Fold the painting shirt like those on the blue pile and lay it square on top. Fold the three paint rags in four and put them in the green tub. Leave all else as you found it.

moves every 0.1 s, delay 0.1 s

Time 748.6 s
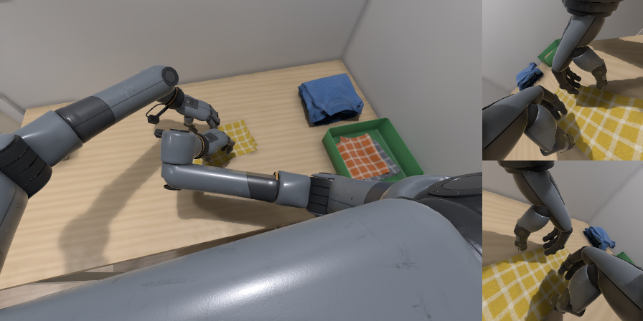C563 R481656334499600500566501575040t517519624i526575625m506575625r485575621e549615285 L470655357502600501400502500038t517481623i526426625m506426625r485426621e412578283

R499502500500501500500 L502501500
hold
hold
hold
R501503500 L500504500
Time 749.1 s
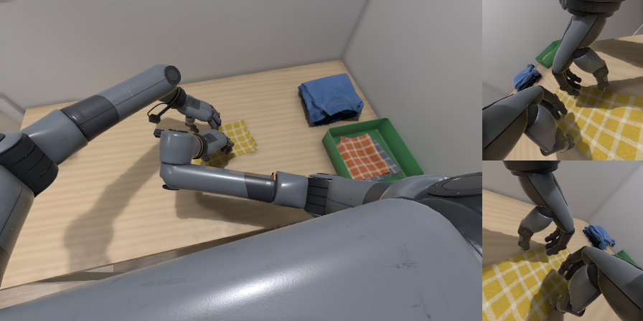C563 R480657334499600500567501575040t517519624i526575625m506575625r485575621e548615285 L471656357502600501400502503038t517481623i526426625m506426625r485426621e414578284

R501507501 L501508500
R501510501 L501510500
R501511501 L502510500
R502510501 L501510500500500501500
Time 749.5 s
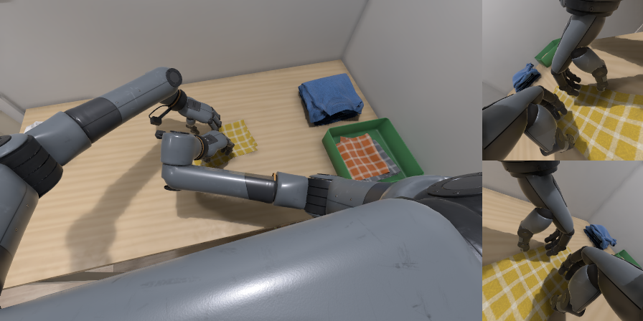C563 R480660335499600500567501574040t517519624i526575625m506575625r485575621e548615285 L471659357502600501400502503038t517481623i526426625m506426625r485426621e416580284

R502508501 L501509500
R501505500e502499503 L501506500
R500502500
hold
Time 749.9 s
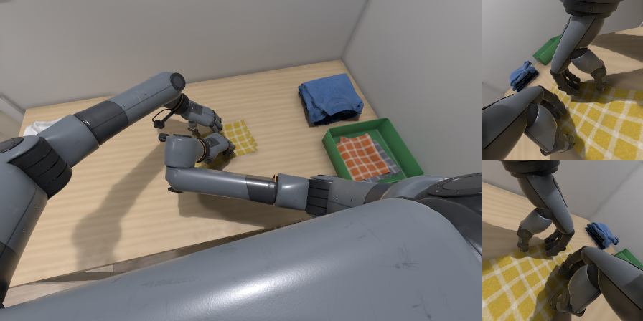C563 R481663335499600500567501575040t517519624i526575625m506575625r485575621e549615285 L472663357501600501400501503038t517481623i526426625m506426625r485426621e418581285

hold
hold
R500502500 L500501500
R500503500 L500502500
R500504500 L500502500
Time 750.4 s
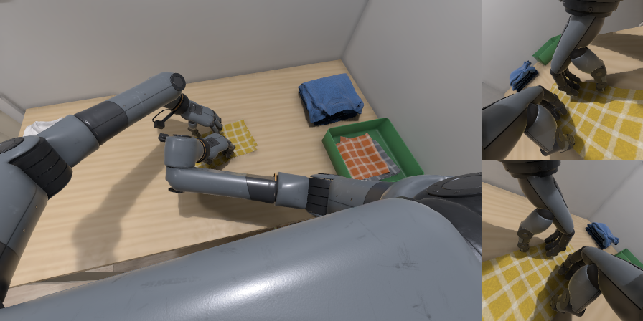C563 R481663335499600500567501575040t517519624i526575625m506575625r485575621e549615285 L472663357501600501400501503038t517481623i526426625m506426625r485426621e418581285

R500503500 L500502500
hold
hold
hold
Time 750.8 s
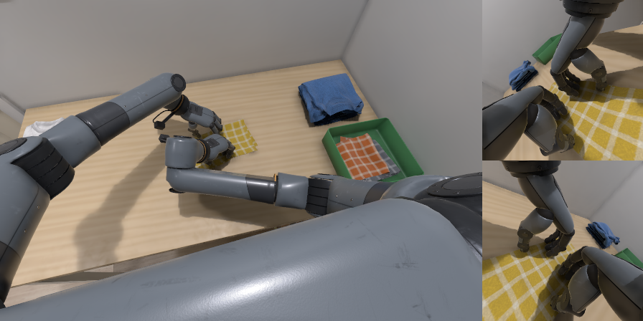C563 R481664335498600500567501575040t517519623i526575625m506575625r485575621e549615285 L472664357501600501400501503038t517481623i526426625m506426625r485426621e419582285

R500502499
R500503499 L500502500
L500503500
R501503500 L500504500
L500504500
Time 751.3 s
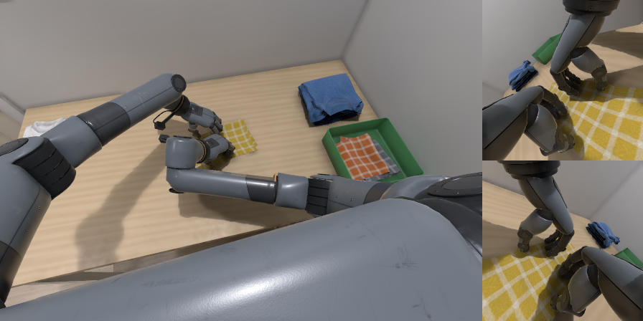C563 R480664335498600500567501575040t517519623i526575625m506576625r485575621e549615285 L472664357501600501400501503038t517481623i526426625m506426625r485426621e419582285

Rm500499499
hold
Rt500499501
hold
Rm500500501 Lt500499500
R500504500t500498500
hold
Li500499500
Rm500501500
Lm500499499
Lt500498500
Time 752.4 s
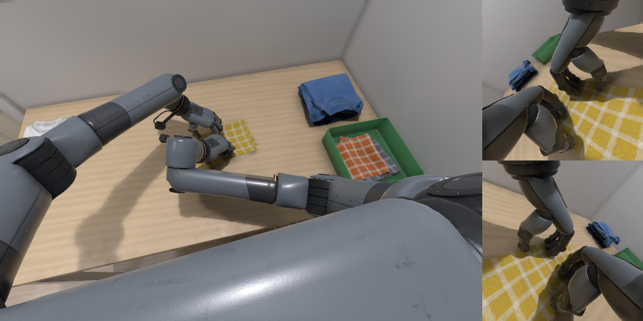C563 R480664336498600500567501575039t517519624i526575625m506575624r485575621e549615285 L472664358501600501400501503038t517481623i526426625m506426624r485426621e419582285

Rt500497500 L500503500
hold
R501503500499500500500 Lm500500501
R501504500
hold
L500504500
Lm500501500
hold
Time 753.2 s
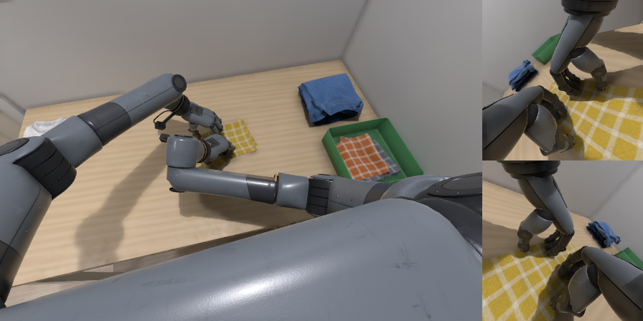C563 R481664336498600499567502575040t517518623i526575625m506575624r485575621e549615285 L472664358501600501400501503038t517481624i526426625m506426625r485426621e419582285

Rm500502501 Lt500498501
Rt500498501
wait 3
L500504500t500499499
L500503500500500500500
Rt499497500
L500503500
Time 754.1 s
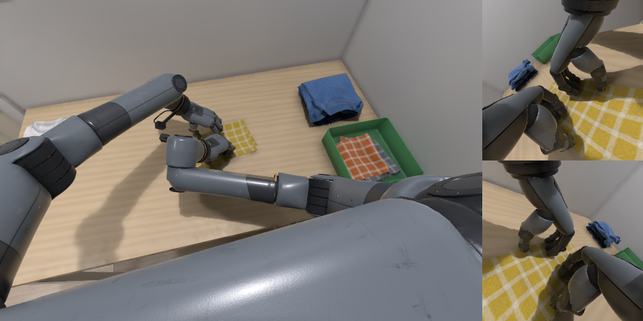C563 R480664336498600499567502575040t517519624i526575625m506575625r485575621e549615285 L472664358500600501400500502038t517480624i526426625m506426625r485426621e419582285

Lm500499500
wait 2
Rt500504500i500495500m500496500r500495500 Lt500495500i500504500m500505500r500505500
Rt500505500m500495500
R500503500 L500504500i500505500r500506500
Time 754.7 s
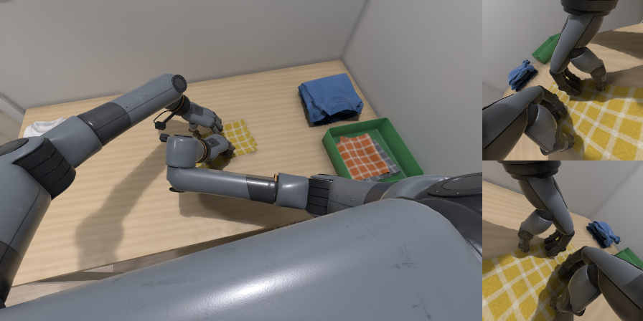C563 R480664336498600499567502574036t517519624i526572625m506573625r485572621e549615285 L472664358500600501400500503033t517478624i526428625m506429625r485429621e419582285

Rt500505500i500495500m500495500r500495500 Lt500496500i500505500m500505500r501506500
R501504500t500505500i500496500m500495500 Lt500496500i500505500m500505500r501506500
Rt500505500i500496500m500495500r500495500 L499503500t500495500i499505500m500505500r501506500
Rt500506500i500495500m500495500r500495500 Lt500495500i499506500m500505500r501506500
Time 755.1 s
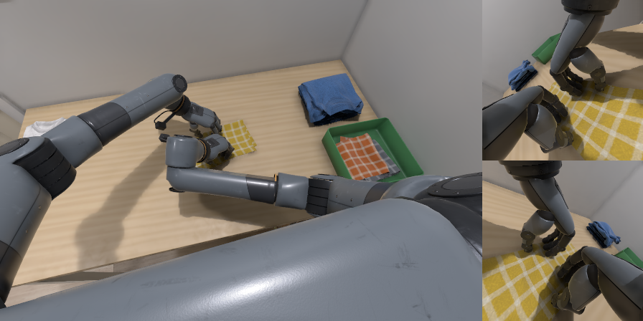C563 R480664336498600499567502575029t516522624i525568625m506568625r486567621e549615285 L472664358500600501400500503026t516475624i526430625m506434625r486435621e419582285

Rt500506500m500495500r500495500 Lt500495500i499506500m500505500r501506500
Rt500507500i500495500m500495500r500495500 Lt500495500i499507500m500505500r501506500
Rt501507499i500495500m500495500r500495500 L498504501t500495500i499508499m500505500r501506500
Rt501508499i499495500m500495500r500495500 Lt500495500i499509499m500505500r501506500
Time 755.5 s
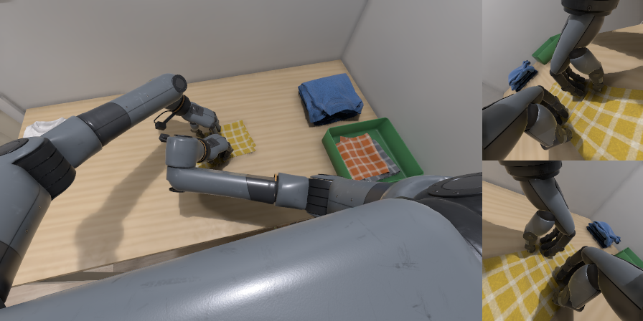C563 R480664336497600499567502575020t516527624i525563625m506563625r486561621e549615285 L472664357501600501400501503016t516469624i525435626m506440625r486442621e419582285

Rt501507500i499494500m500495500r500495500 Lt500495500i500504499m500505500r501506499
Ri499493500m500494500r500495500 Lt500494500m500505500r501506499
Rt500506500i499492500m500494500r500495500 L497504501500500501500t500494500m500506500r500505500
Rt500508499i499491499m500494499r500495500 Lt500494499m500506499
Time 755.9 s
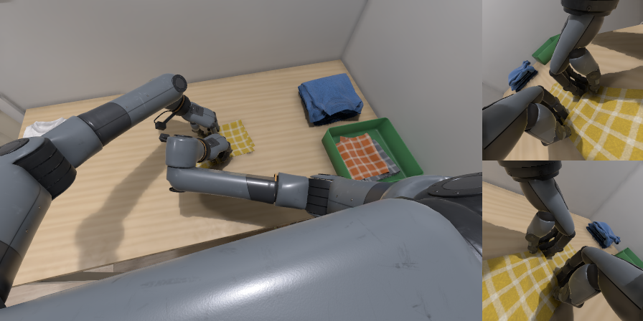C563 R480664336498600500567502575008t517533625i524558626m506557625r487555621e549615286 L472664357501600501400501503005t516463624i525438625m506445625r487450621e419582285

R501504500499500500500t500508499i499490498m500493499r500495500 Lt500493499m500507499r500502500
Rt500507499i499491498m500493499r500495500 Lt500493499m500501499
Rt500508498m500497499r500496500 L498503501t500496500m500502499r500499500
R500505499t502520493i499487495m500494496 Lt501488495i499507498m500506497
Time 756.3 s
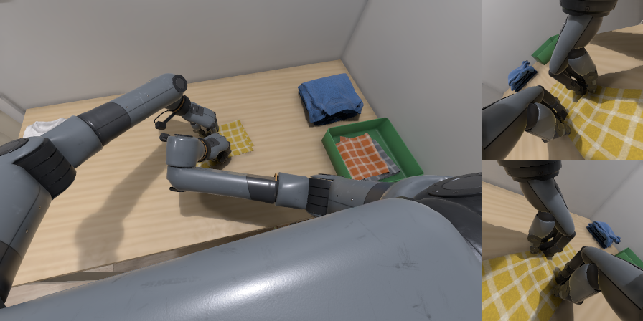C563 R480664336497600499567502575001t517535625i524552625m506554626r487549621e549615286 L472664357500600501400500503002t517461624i525439625m506445626r487452621e419582285

Rt503530488i499482493m500491495 Lt503479491i499512496m500510496
Rt504532486i498481492m500489495 Lt504471486i499516494m500512495
R501504499 Lt504472487
hold
hold
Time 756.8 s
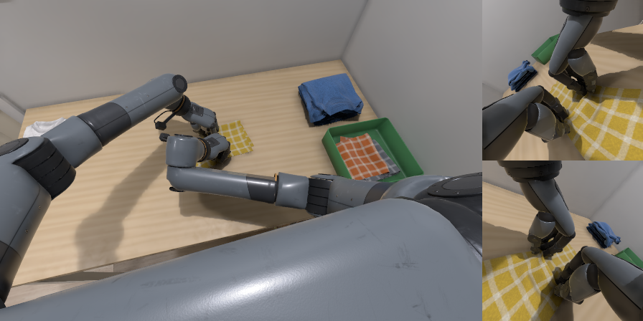C563 R480664336497600499567502575000t516537624i524552625m506553625r487548621e549615286 L472664357500600501400500503000t517460624i525442624m506446625r487451621e419582285

L498504501
hold
L498503501
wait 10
R500501498 L498500501
R500498498 L498497501
R500494499 L498493501
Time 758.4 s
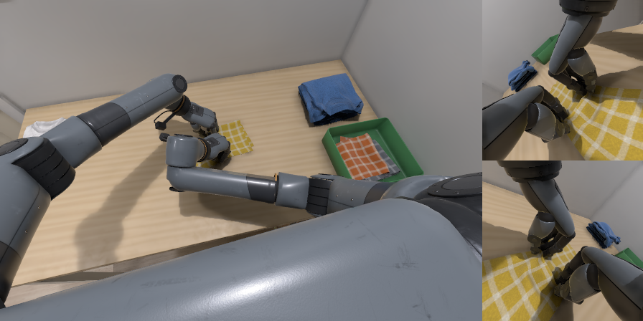C563 R480663336497600499567502575000t516537624i524552625m506553625r487548621e549615285 L472664357500600501400500503000t517460624i524442624m506446626r487451621e418582285

R500490499 L499489501
R500488499 L499486501
R500488499 L500486501
R501489500 L500487501
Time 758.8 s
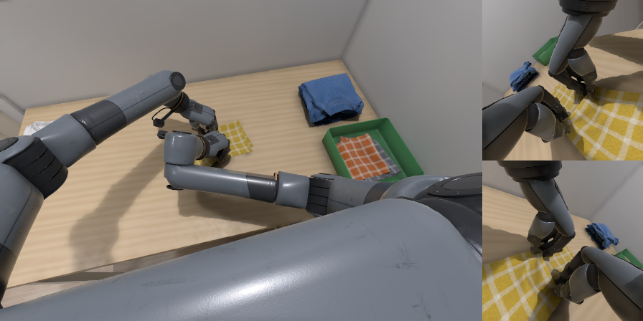C563 R480659335497600499567503575000t516537624i524552625m506552625r487548621e549615285 L472659357500600501400500503000t517460624i524442624m506446626r487451621e416580284

R500489500 L499487501
R500490500 L499489501
R500492499 L499491501
R500495499 L499495501
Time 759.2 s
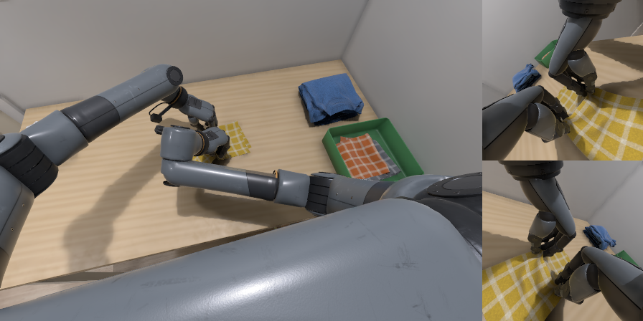C563 R481655336497600499567503575000t516537624i524552625m506552625r487548621e549615286 L472655357500600501400500503000t517460624i524442624m506446626r487451621e414579284

hold
L500499501
hold
Re501498504
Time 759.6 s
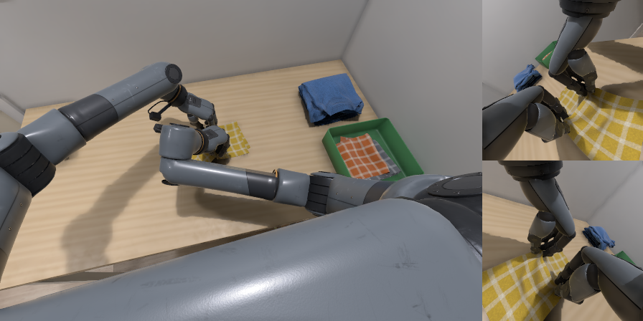C563 R481654336497600499567503575000t516537624i524552625m506552625r487548621e549615286 L472654357500600501400500503000t517460624i524442624m506446626r487451621e413578284

Re506492516
R501501500e510485528
R501501501e511480532
R501500501e509477533
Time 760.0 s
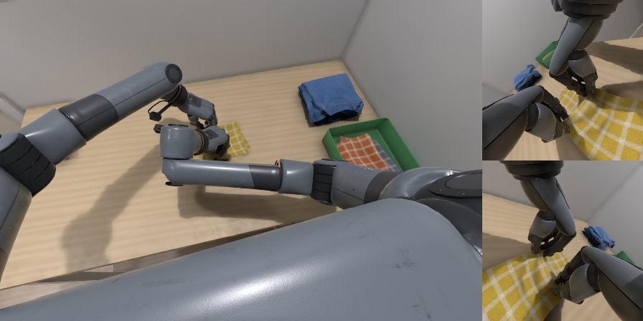C563 R480654335498600499566502575000t516537624i524552625m506552625r487548621e551612292 L472653357500600501400500503000t517460624i524442624m506446626r487451621e413578284

Re507475532
R501499501499501500500e505473531
Re502470530
R501499501e500468529
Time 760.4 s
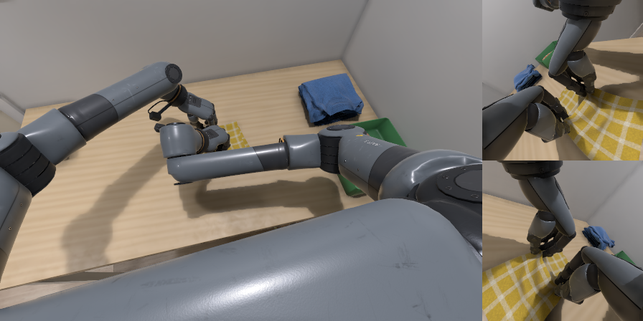C563 R480654335498600499567502575000t516537624i524552625m506552625r487548621e554598309 L472653357500600501400500503000t517460624i524442624m506446626r487451621e413578284

Re498465527
R500499501500500501500e495464525
R500499501e492462523
R500499501e489461520
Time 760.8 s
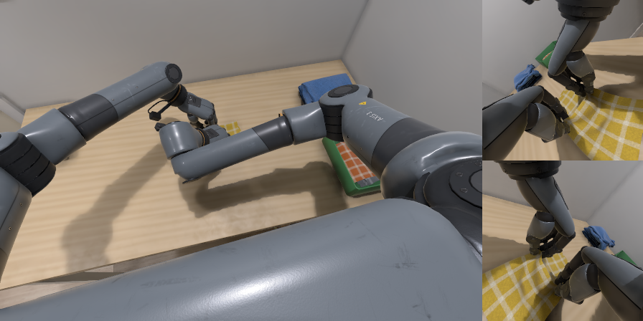C563 R480654335497600499566502575000t516537624i524552625m506552625r487548621e552582320 L472653357500600501400500503000t517460624i524442624m506446626r487451621e413578284

R500498501e486458518
R500498501e485461514
R500495501e490475508 L500497499
R500492501e497487504 L500493500
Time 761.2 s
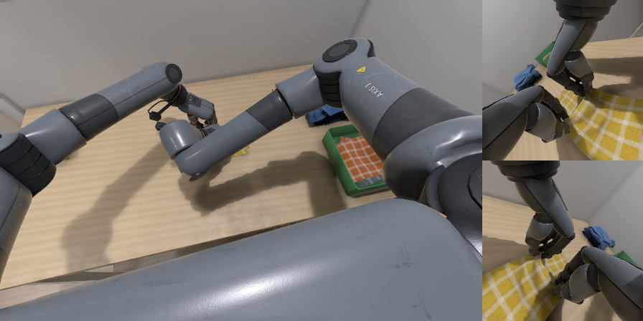C563 R481654335498600499566502575000t516537624i524551625m506552625r487548621e547568326 L472653357500600501400500503000t517460624i524443624m506446626r487451621e413578284

R500489500500500499500 L500488500
R500485500 L500485500499499500500
R499482500500499499500e499486503 L500482500
R499481500e499483504 L500481500
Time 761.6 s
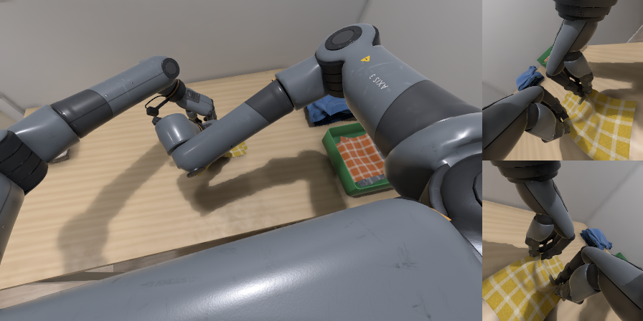C563 R480648336499600499566502575000t516538624i524551625m506551624r487548621e547563327 L472647357500600500400500502000t517460624i524443624m506446626r487451621e411575284

R500480500501499499500 L500480499e492489500
R501480500 L499480499499499500500e492488500
R500479499500497499500 L500478499499497500500
R501479498500495499500 L499478497500494500500
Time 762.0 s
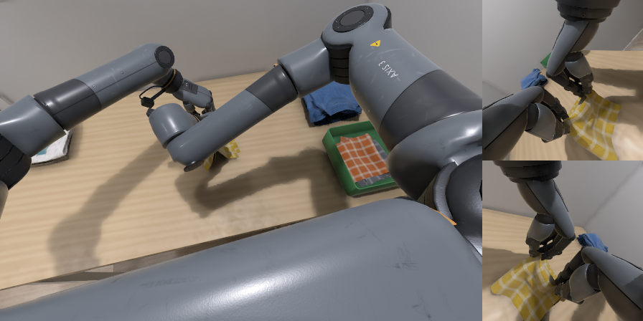C563 R481639335500600500564500577000t516538624i524551625m506551624r487548621e548557328 L472638356500600500400500500000t517460624i524443624m506446626r487451621e407570284

R502478497500494499500 L499478495500493500500
R502479495499494500500 L498478493500494500500
R503481495500494500500 L498481493500494500500
R504484495500494500500 L498484493500494500500
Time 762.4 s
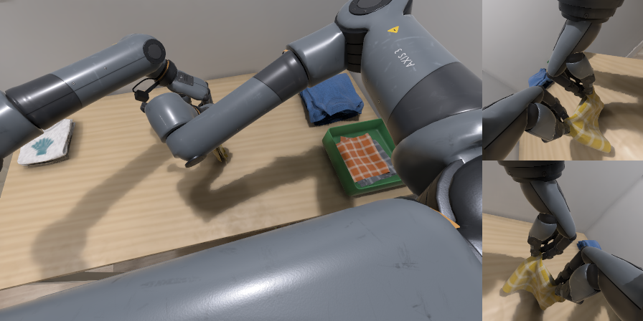C563 R482631334500600500557500582000t516538624i524551625m506551624r487548621e551553329 L471630354500600500400500491000t516460624i524443624m506446626r487451621e403567281

R504487496500493500500 L498487493500493500500
R503490496500492499500 L498490493500492500500
R503491495500492499500 L499492493499492500500
R503492495499492500500 L499492492499493499500m500512494
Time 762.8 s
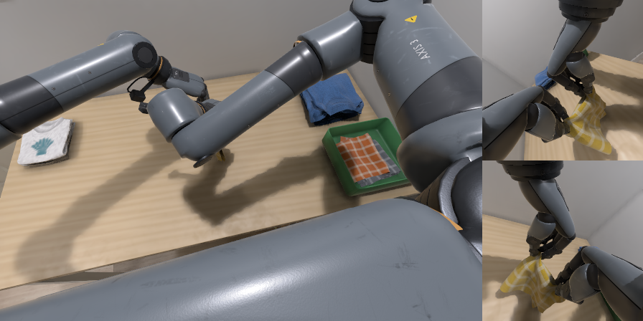C563 R483625333500600500548500588000t516538624i524551625m506551624r487548621e555549329 L470625351500600500402500480000t516460624i524443624m506446626r487451621e397564277

R503493496499493500500 L498492492500493500500e490491492
R503494496500493500500 L499494492500492500500
R503496495500493500500 L499495492500493500500
R503497496500494500500 L499498492500494500500
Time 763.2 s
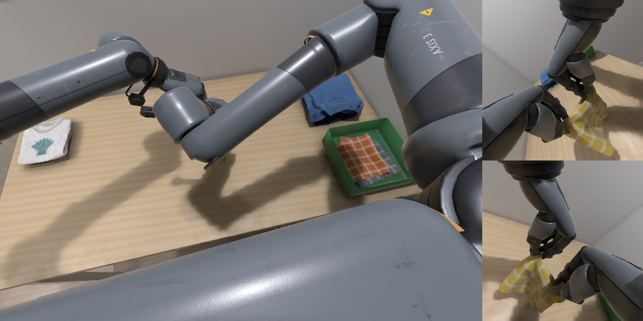C563 R485622330500600500537500593000t516538624i524551625m506551624r487548621e559546329 L470622347500600500405500468000t516460624i524443624m506446626r487451621e392561273

R502498497500495500500 L499499495500496500500
R502500498500497500500e503496500 L499499496500497500500
Re500495500
hold
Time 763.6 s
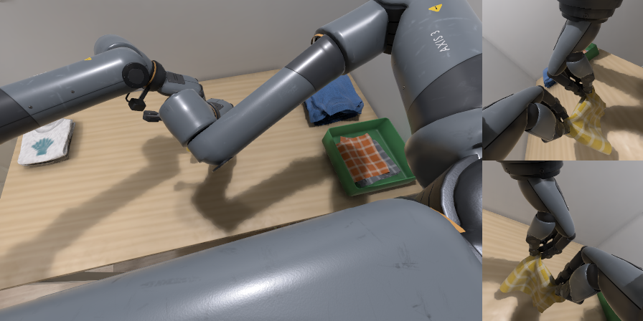C563 R485622330500600500532500595000t516538624i524551625m506551624r487548621e560545329 L469621345500600500407500464000t516460624i524443624m506446626r487451621e391561271

hold
hold
hold
hold
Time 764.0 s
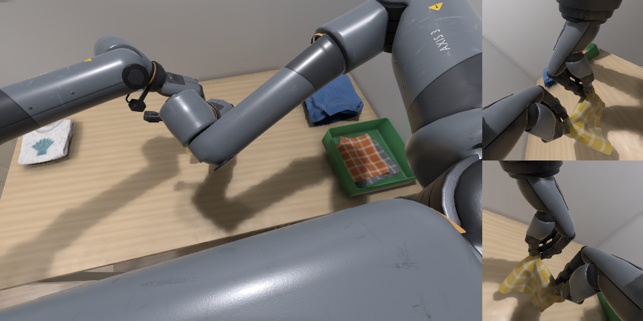C563 R485622330500600500532500595000t516538624i524551625m506551624r487548621e560545329 L469622345500600500407500464000t516460624i524443624m506446626r487451621e390561271

hold
hold
hold
B500500499
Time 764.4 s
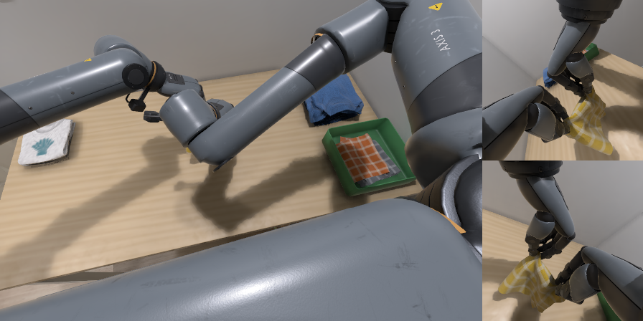C563 R485622330500600500532500595000t516538624i524551625m506551624r487548621e560545329 L469621346500600500407500464000t516460624i524443624m506446626r487451621e390561271

B500500493
B500500481
L501500500 B500500466
R502500500 B500500452
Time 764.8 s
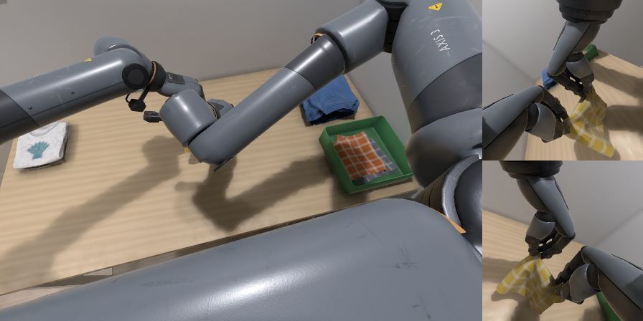C563 R486622330500600500532500595000t516538624i524551625m506551624r487548621e561545329 L470621346500600500407500464000t516460624i524443624m506446626r487451621e391561271

L503500501 B500500442
R503499500 B500500434
B500500428
B500500424
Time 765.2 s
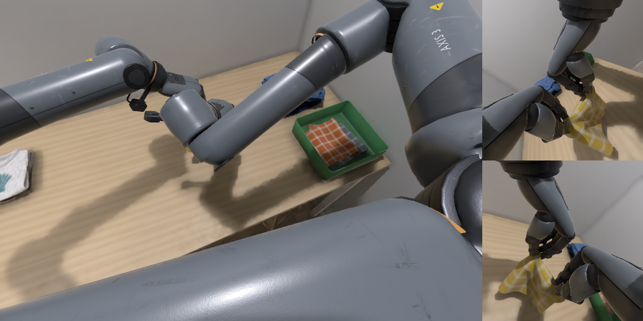C563 R486622330500600500532500595000t516538624i524551625m506551624r487548621e561545329 L470622346500600500407500464000t516460624i524443624m506446626r487451621e391561271

B500500424
B500500426
B500500430
B500500437
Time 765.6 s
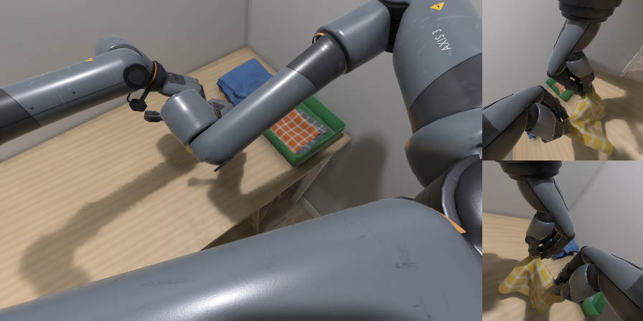C563 R486622330500600500532500595000t516538624i524551625m506551624r487548621e561545329 L470622346500600500407500464000t517460624i524443624m506446626r487451621e390561271

B500500446
B500500458
R499500499 B500500471
B500500484
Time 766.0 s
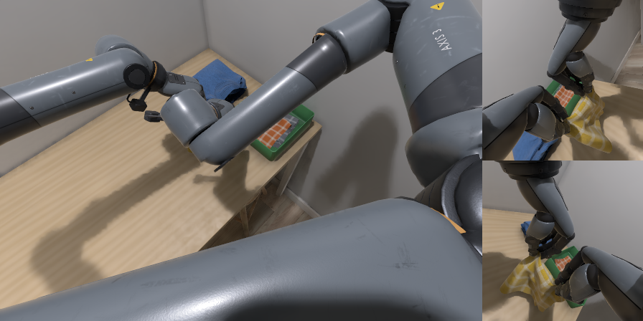C563 R485622330500600500532500595000t516538624i524551625m506551624r487548621e560545329 L470622346500600500407500464000t517460624i524443624m506446626r487451621e390561271

R498500500 L497500499
R498500500
hold
hold
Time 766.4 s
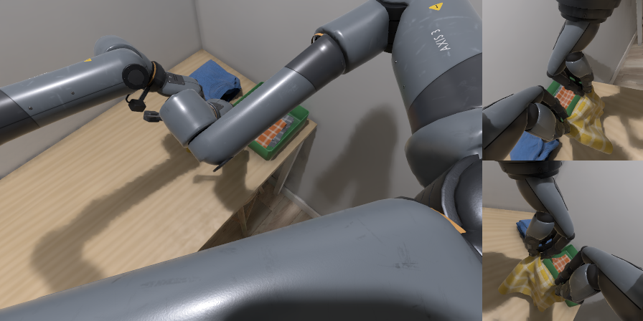C563 R485622330500600500532500595000t516538624i524551625m506551624r487548621e561545329 L469622346500600500407500464000t517460624i524443624m506446626r487451621e391561271

hold
hold
hold
R499500500
